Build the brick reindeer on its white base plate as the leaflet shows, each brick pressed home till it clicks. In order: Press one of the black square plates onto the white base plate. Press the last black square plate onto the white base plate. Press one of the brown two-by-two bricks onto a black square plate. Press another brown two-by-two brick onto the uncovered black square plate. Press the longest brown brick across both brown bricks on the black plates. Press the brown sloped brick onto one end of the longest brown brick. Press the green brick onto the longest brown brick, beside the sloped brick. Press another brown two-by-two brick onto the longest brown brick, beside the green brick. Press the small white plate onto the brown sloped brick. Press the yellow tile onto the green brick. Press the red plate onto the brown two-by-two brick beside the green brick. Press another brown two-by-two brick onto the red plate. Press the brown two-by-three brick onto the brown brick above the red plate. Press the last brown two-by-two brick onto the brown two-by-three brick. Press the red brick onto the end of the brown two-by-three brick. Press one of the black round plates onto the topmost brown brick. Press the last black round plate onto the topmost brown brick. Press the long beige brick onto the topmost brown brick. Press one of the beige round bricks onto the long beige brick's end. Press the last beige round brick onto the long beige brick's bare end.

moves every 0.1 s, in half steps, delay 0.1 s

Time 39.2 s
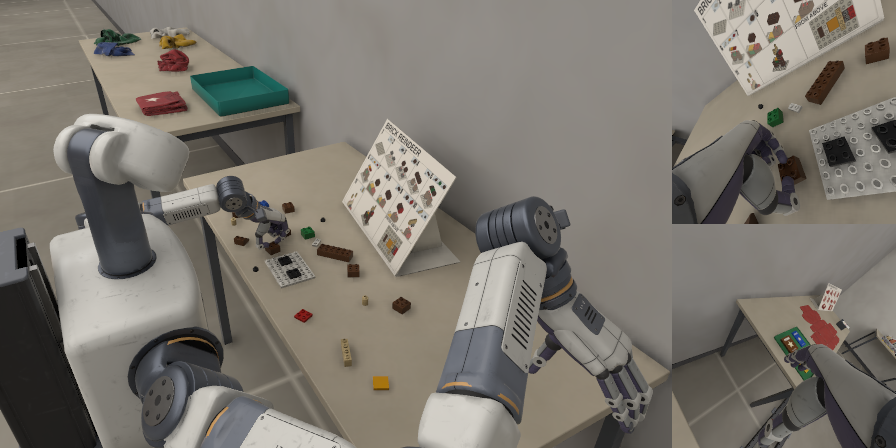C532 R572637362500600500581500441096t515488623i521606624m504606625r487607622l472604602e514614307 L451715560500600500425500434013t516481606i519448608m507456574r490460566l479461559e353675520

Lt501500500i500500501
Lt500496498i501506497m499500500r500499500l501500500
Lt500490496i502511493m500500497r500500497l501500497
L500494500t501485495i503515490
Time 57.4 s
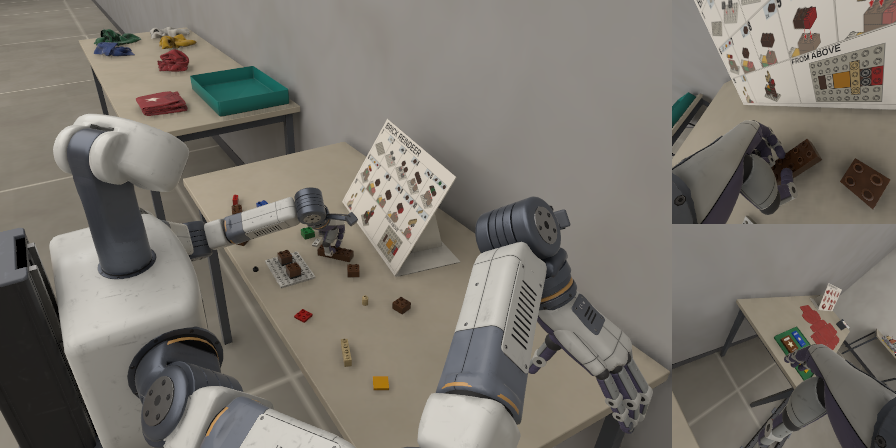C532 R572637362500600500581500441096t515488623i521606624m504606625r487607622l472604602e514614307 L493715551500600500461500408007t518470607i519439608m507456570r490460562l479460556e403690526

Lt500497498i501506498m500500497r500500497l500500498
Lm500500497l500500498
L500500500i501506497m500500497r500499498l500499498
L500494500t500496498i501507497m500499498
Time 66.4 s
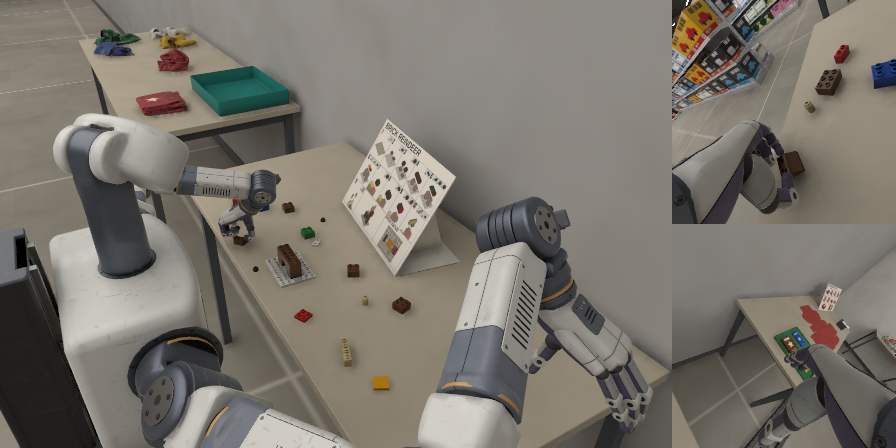C532 R572637362500600500581500441096t515488623i521606624m504606625r487607622l472604602e514614307 L425716568500600500593500463015t517476607i517434608m507457574r490460566l478461559e371650537

Lt501487496i502512494m500500497
Lt502486495i503514493m500500497r500500497
Lm500500497r500500497l501499498
Lt501486494m500500497l501499498
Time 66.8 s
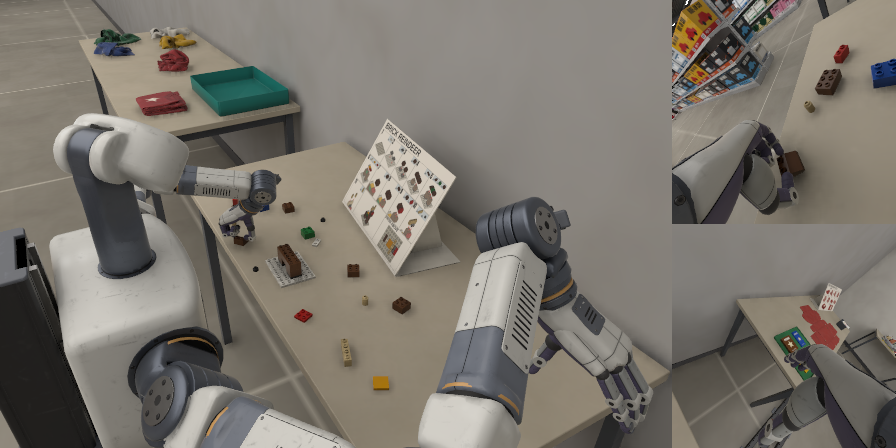C532 R572637362500600500581500441096t515488623i521606624m504606625r487607622l472604602e514614306 L425716568500600500593500463015t517475607i517434608m507457571r490460563l479461556e372650537

Lm500500497r500500497l500500498
L501500502m500500497l500500498
L500494500m500500497r500499497l500500498
L502482499
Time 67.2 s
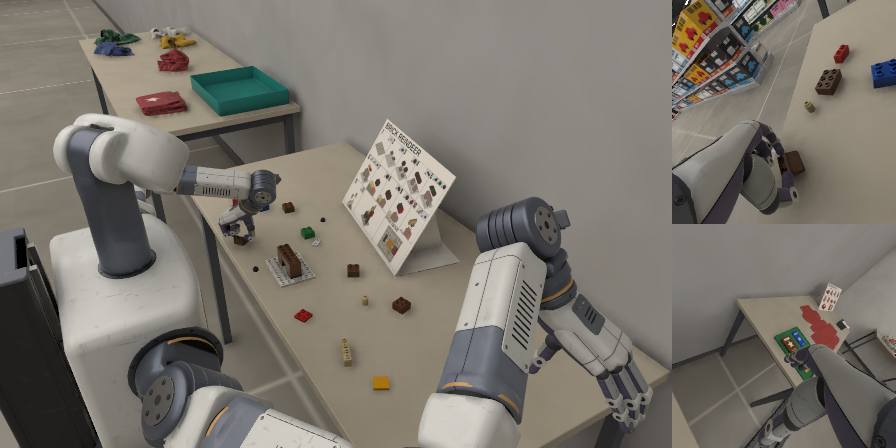C532 R572637362500600500581500441096t515488623i521606624m504606625r487607622l472604602e514614307 L425716568500600500593500463015t517475607i518433608m507457567r490460559l479460554e372650537

L508462492500504500500m500499498r500499498l500499498
L516446486500512500500
L523448479500530500500
L529462472500548500500m500499499r499499499l500499499
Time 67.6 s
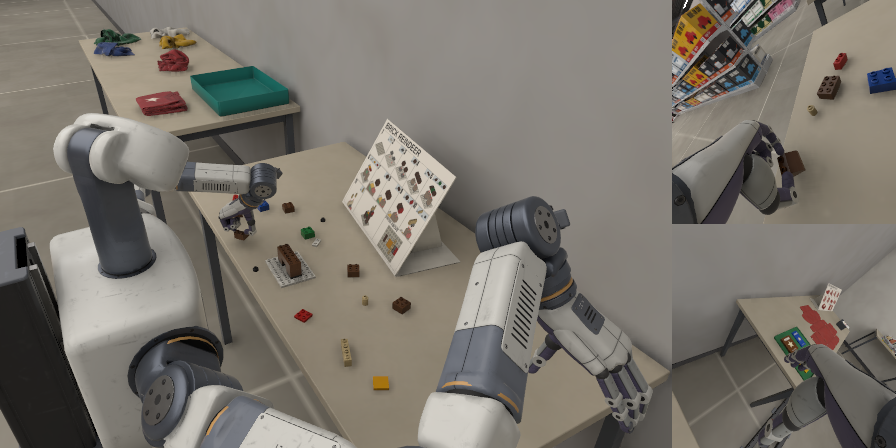C532 R572637362500600500581500441096t515488623i521606624m504606625r487607622l472604602e514614307 L426709567500600500591500459015t517475607i518433608m507456564r490459557l478459552e371648537

L533474470500556500500
L533480470500558500500
L531484471500560500500r500498499
L531488471500560500500
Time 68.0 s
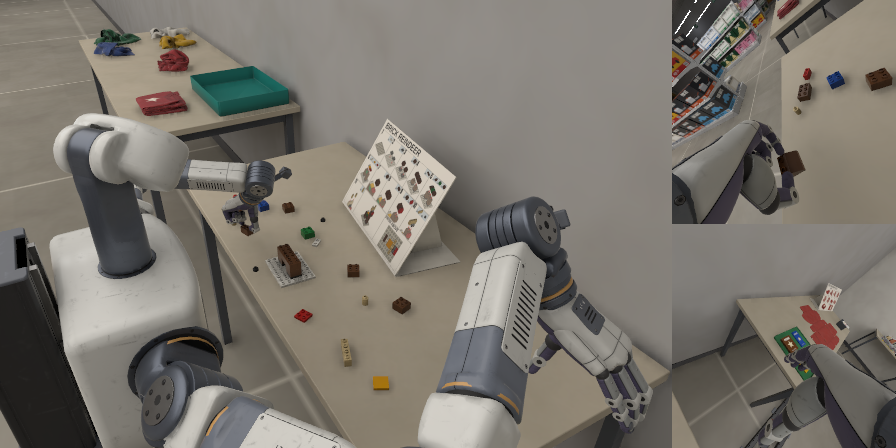C532 R572637362500600500581500441096t515488623i521606624m504606625r487607622l472604602e514614307 L433703561500600500570500429016t517475607i518433608m507455563r490458556l478458551e369646537

L530490469500560500500
L530492469500558500500
L531492471499558498500
L533492470499558498500
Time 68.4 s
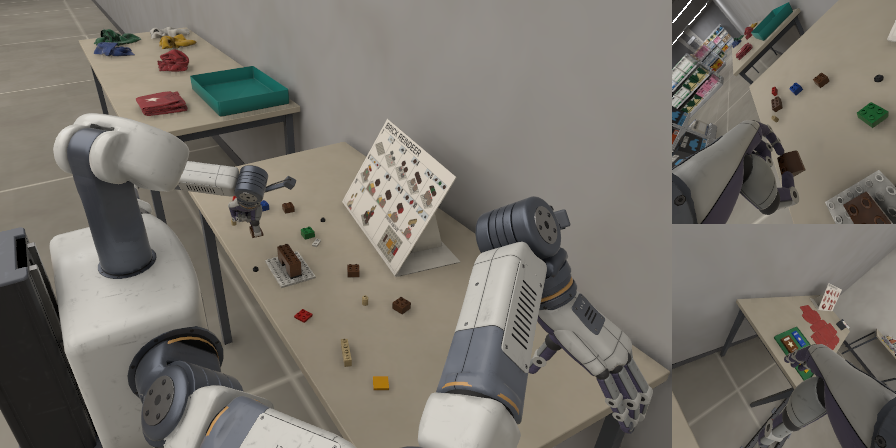C532 R572637362500600500581500441096t515488623i521606624m504606625r487607622l472604602e514614307 L439700554499600500534501406016t517475607i518433608m507455563r490457556l478458551e365644535

L531492471500558500500
L531492471500558500500
L531494471499558498500
L532494468499558498500
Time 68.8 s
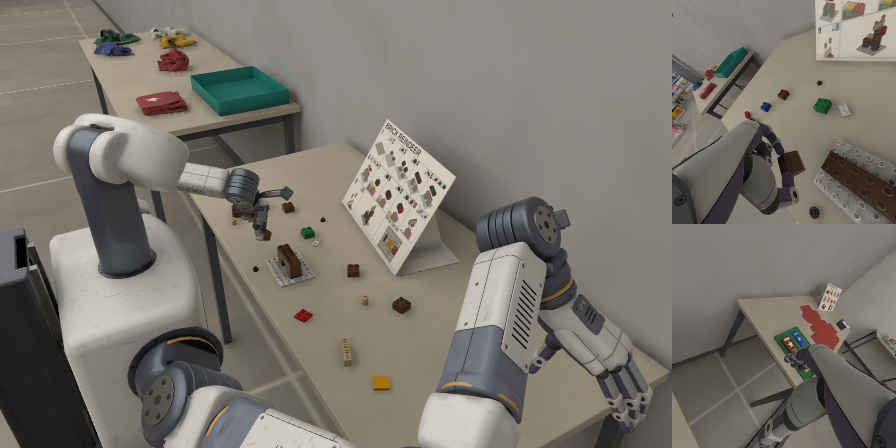C532 R572637362500600500581500441096t515488623i521606624m504606625r487607622l472604602e514614307 L446699548499600500493500400016t517475607i518433608m507455563r490457556l478458551e361641534

L532494468500558500500
L534494468500560500500
L533496470500558500500
L533498470497558499500
